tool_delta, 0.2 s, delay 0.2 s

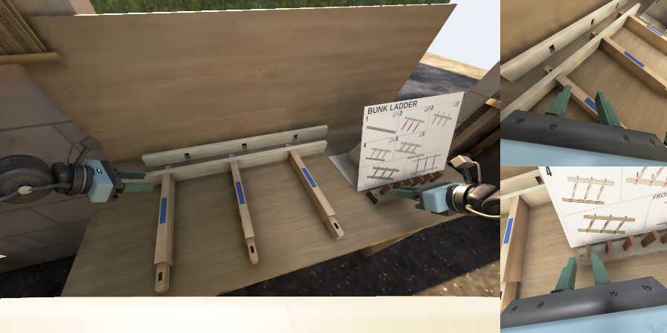R 460 431 286, -19 74 65, 96 1 28, 28. L -305 384 290, 50 70 50, 71 0 -70, 46. Base. Head 0 48. Camera 529, 0 74 67, 100 0 0

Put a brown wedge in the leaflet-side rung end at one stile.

R495503508499500501500 L500500500 B500500500 E500500
